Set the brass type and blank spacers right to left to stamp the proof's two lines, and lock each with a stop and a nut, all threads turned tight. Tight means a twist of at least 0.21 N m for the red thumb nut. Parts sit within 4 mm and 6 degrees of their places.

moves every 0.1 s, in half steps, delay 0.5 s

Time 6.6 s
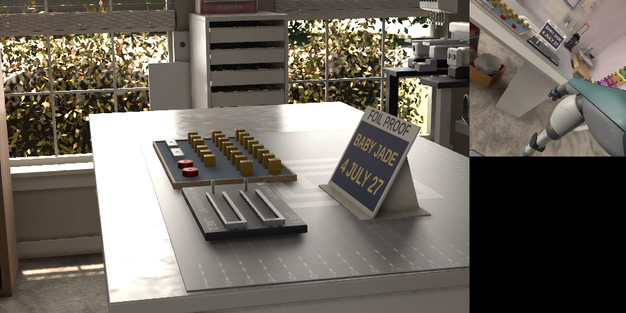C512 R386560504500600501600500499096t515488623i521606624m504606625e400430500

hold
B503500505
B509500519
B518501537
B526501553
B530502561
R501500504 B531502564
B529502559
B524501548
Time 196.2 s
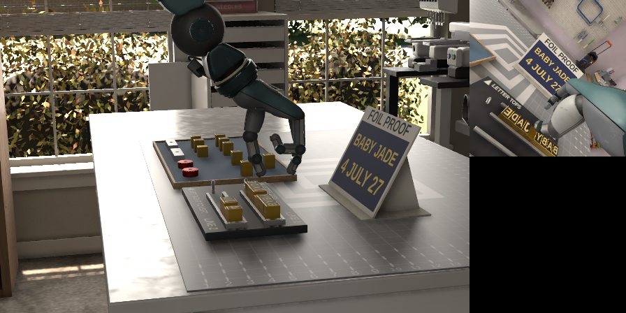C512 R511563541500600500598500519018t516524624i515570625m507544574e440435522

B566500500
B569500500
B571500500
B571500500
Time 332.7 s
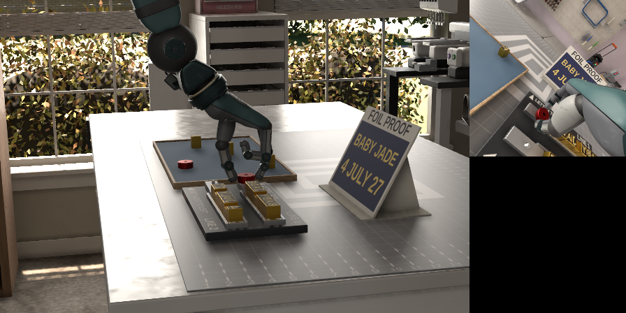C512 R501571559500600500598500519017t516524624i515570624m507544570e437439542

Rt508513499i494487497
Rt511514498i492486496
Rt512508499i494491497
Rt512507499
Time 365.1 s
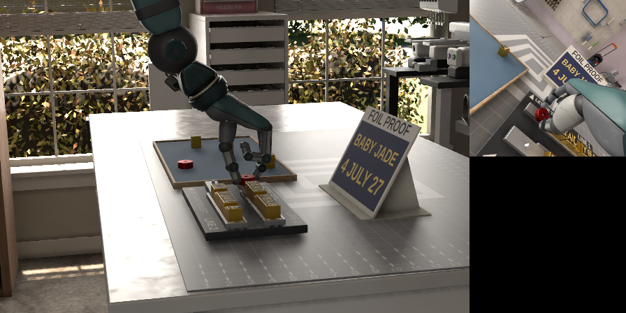C512 R501572559500600500598500519010t510529625i520564625m507544570e437439542

Rt498497500i502504500
Rt490499500i509501500
Rt484504500i515496500
Rt484508500i515492500
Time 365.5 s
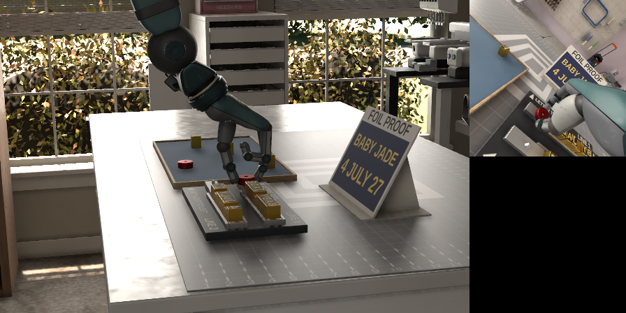C512 R501572559500600500598500519014t516526625i515567625m507544570e437439542

Rt491509500i508491500
Rt501512500i499489499
Rt509514499i493487497
Rt511513498i492487495
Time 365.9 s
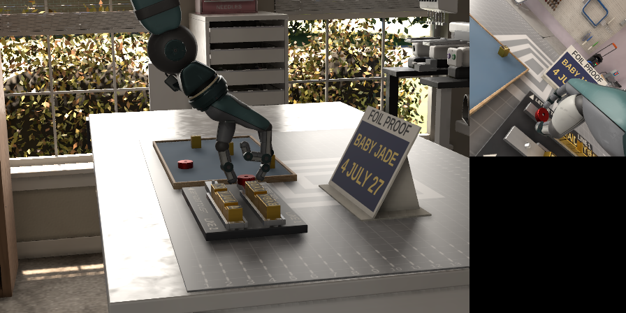C512 R501572559500600500598500519015t504526624i527568625m507544570e437439542

Rt512507499i494490496
Rt512507499i494491496
Rt513508498i494491496
Rt513509497i493491495
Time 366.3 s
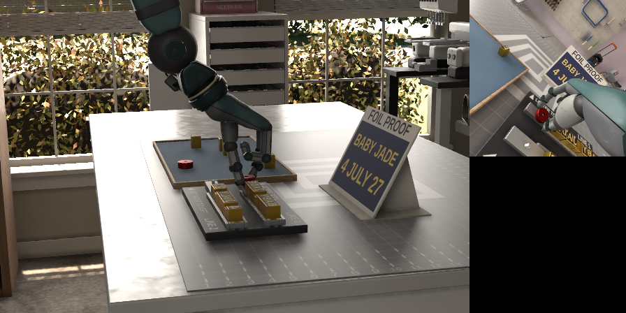C512 R501572559500600500598500519001t500535625i530559625m507544570e437439542

Rt513510496i493490495
Rt513512496i494489495
Rt512513496i495488496
hold
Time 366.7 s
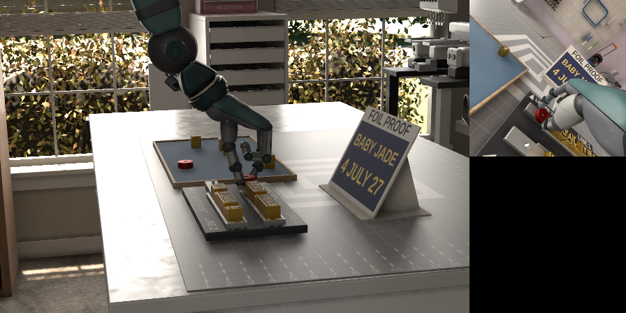C512 R501572559500600500598500519006t504532625i526562625m507544570e437439542

Rt508515495
Rt503498499i498502500
Rt502495500i498505500
Rt500496500i499505500
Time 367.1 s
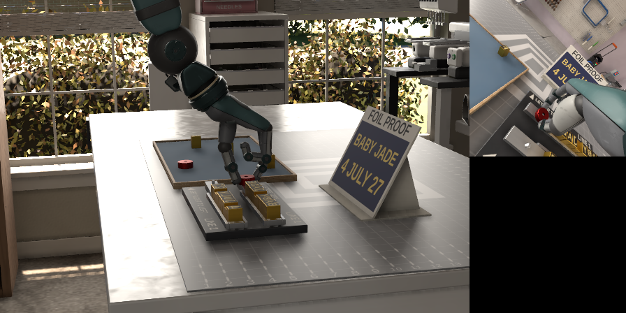C512 R501572559500600500598500519011t512529625i519564625m507544570e437439542

Rt494498500i506503500
Rt487502500i513498500
Rt484507500i516493500
Rt487509500i511492500
